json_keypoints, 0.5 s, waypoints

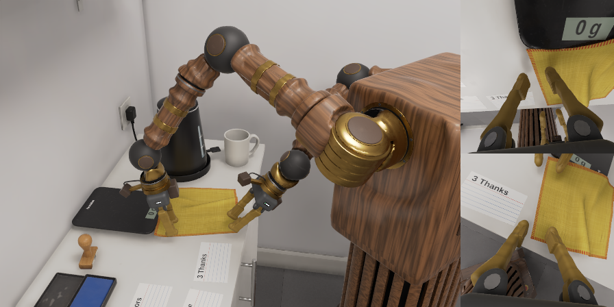R 329 274 769, 34 58 -74, 86 -51 0, 32. L 409 413 767, -10 -18 -98, 86 -51 0, 30. Camera -389 796 1503, 70 -49 -52, -58 -82 0
{"right": {"points": [288.1, 205.0, 857.5, 306.7, 287.7, 768.7, 351.7, 261.1, 768.7]}, "left": {"points": [421.2, 435.1, 884.2, 430.3, 400.8, 766.9, 387.1, 426.1, 766.8]}}

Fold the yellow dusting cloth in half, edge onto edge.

{"right": {"points": [287.5, 205.3, 849.5, 305.6, 287.5, 760.1, 350.4, 260.6, 759.7]}, "left": {"points": [423.9, 445.2, 874.9, 433.4, 410.9, 757.6, 390.2, 436.2, 757.4]}}
